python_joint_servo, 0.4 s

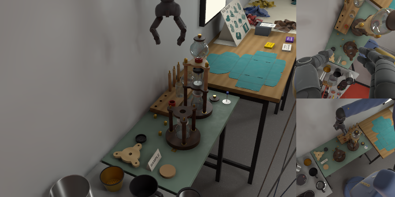R joints 114 27 -117 110 -68 15 -33, 717 -91 435, 0 0 -100, -92 -40 0, 74, tips 0 -50 177, 15 47 178, -15 47 178. Torso joints 932. Base. Camera 163 998 946, 44 -70 -56, -87 -50 -7
arm.servo_j([1.998, 0.472, -2.044, 1.920, -1.192, 0.265, -0.572])
arm.gripper.move(0.074)
arm.move_thumb(0.000, -0.050, 0.177)
arm.move_index(0.015, 0.047, 0.178)
arm.move_middle(-0.015, 0.047, 0.178)
torso.move(0.932)
base.move(0.000, 0.000, 0.000)

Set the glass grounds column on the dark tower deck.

arm.servo_j([2.042, 0.548, -2.125, 1.881, -1.172, 0.289, -0.998])
arm.move_thumb(0.000, -0.049, 0.177)
arm.move_index(0.015, 0.048, 0.178)
arm.move_middle(-0.015, 0.048, 0.178)
